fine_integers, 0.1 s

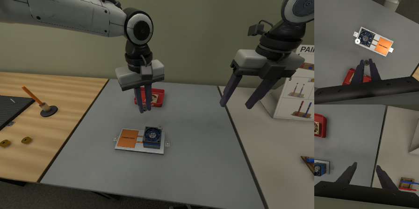R 409 -291 147, 0 0 -100, -18 -98 0, 74. L 452 18 104, 0 0 -100, -36 93 0, 19. Base. Head -4 46. Camera 150 -6 429, 69 -5 -72, -7 -100 0
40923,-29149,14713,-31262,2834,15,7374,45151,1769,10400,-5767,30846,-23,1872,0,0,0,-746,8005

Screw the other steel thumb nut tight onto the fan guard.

40936,-29144,14733,-31260,2834,1,7374,42453,1876,10724,-12561,28800,22,48,-6,-1,0,-743,8005
